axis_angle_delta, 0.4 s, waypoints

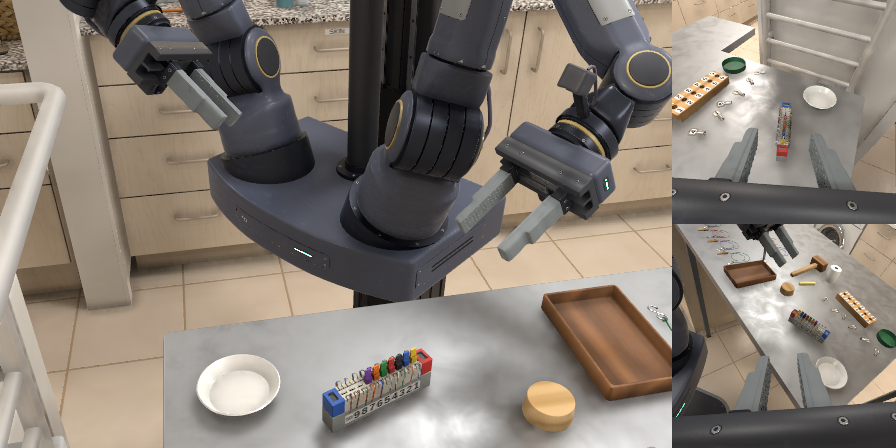R 338 96 232, -13 82 -56, 89 35 30, 26. L 256 406 174, 84 -20 -50, -24 -97 -1, 50. Camera 784 678 557, -62 -56 -55, -68 74 1

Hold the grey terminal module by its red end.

right position: 2.5 14.6 -8.5; rotation: -0.74 -0.01 0.67 27.6
left position: 4.1 -0.6 -8.5; rotation: 0.22 0.97 -0.09 18.5
